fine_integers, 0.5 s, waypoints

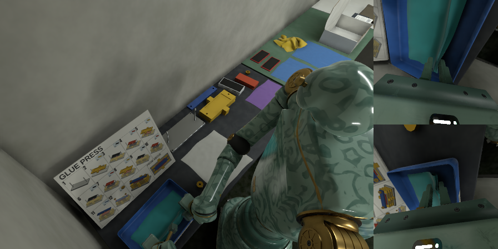R 391 93 31, 36 -20 -91, -80 44 -41, 17. L 482 255 30, 35 -20 -92, -80 45 -40, 17. Base. Camera 328 375 992, 12 -59 -80, -98 -20 0
39116,9320,3080,-14574,24787,-5302,1689,48174,25510,3021,-14600,24942,-5229,1681,0,0,0

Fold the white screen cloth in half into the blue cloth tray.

38460,9667,3732,-14571,24787,-5331,1687,47495,25756,3696,-14594,24930,-5234,1681,3,5,0
